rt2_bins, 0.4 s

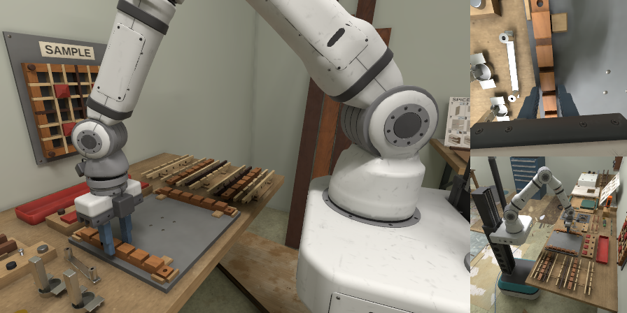R 527 161 33, 0 0 -100, -14 -99 0, 30. Base. Camera 163 480 361, 31 -90 -31, -94 -33 1

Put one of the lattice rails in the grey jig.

0 117 96 152 127 129 92 184 128 128 128
